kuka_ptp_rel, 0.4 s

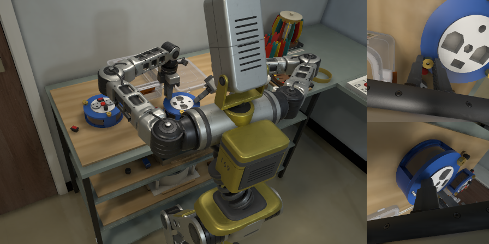R joints 90 61 -97 129 -86 39 -148, 372 -71 904, 17 69 -70, -57 65 50, 0. L joints 95 17 -92 88 95 -90 -18, 454 28 902, 0 0 -100, -100 -3 0, 19. Torso joints 331. Base. Camera -512 498 1705, 65 -38 -66, -44 -89 7

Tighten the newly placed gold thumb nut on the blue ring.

R: PTP_REL {A1 -0.28, A2 -0.04, A3 -0.19, A4 -0.06, A5 -0.33, A6 -0.26, A7 -0.05}
L: PTP_REL {A1 -0.47, A2 0.03, A3 0.21, A4 0.09, A5 -0.54, A6 -0.05, A7 -23.04}
L: GRIP(0.2)
SET_torso({t1 2.3})
